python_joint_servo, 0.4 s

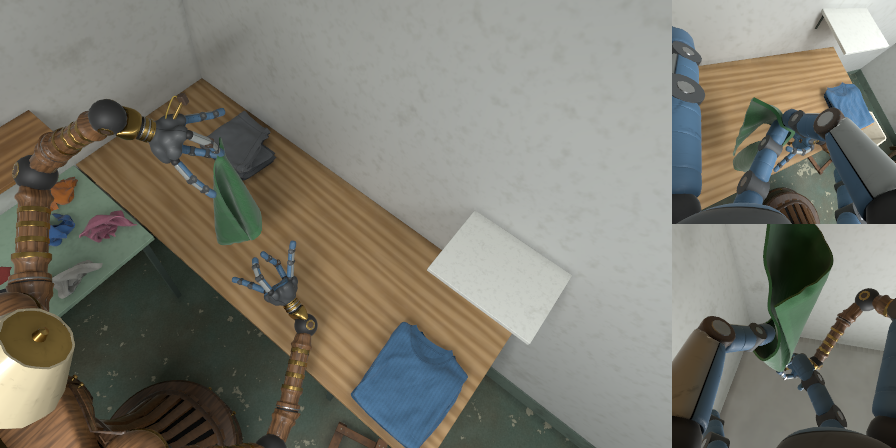R joints 47 33 -73 90 -31 52 33, 701 33 1066, 15 88 45, -77 -19 61, 36, tips 0 -28 179, 144 0 160, 0 28 179, -143 0 160. L joints 52 103 -46 99 -83 82 -4, 728 178 1503, 61 -47 -63, 24 -65 72, 0, tips 0 11 179, 123 0 175, 0 -6 181, -116 0 177. Torso joints 302. Base. Camera 303 -539 2520, 41 28 -87, 65 -76 6
right.servo_j([0.813, 0.584, -1.281, 1.570, -0.534, 0.900, 0.576])
right.gripper.move(0.036)
right.move_thumb(0.000, -0.028, 0.179)
right.move_index(0.144, 0.000, 0.160)
right.move_middle(0.000, 0.028, 0.179)
right.move_ring(-0.143, 0.000, 0.160)
left.servo_j([0.906, 1.795, -0.795, 1.726, -1.457, 1.428, -0.064])
left.gripper.move(0.000)
left.move_thumb(0.000, 0.011, 0.179)
left.move_index(0.123, 0.000, 0.175)
left.move_middle(0.000, -0.006, 0.181)
left.move_ring(-0.116, 0.000, 0.177)
torso.move(0.302)
base.move(0.000, 0.000, 0.000)

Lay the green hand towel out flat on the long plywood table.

right.servo_j([0.793, 0.517, -1.284, 1.618, -0.474, 0.806, 0.646])
right.move_index(0.146, 0.000, 0.157)
right.move_ring(-0.147, 0.000, 0.157)
left.servo_j([0.897, 1.824, -0.783, 1.686, -1.441, 1.441, -0.075])
left.move_thumb(0.000, -0.021, 0.156)
left.move_index(0.129, 0.000, 0.171)
left.move_middle(0.000, 0.040, 0.141)
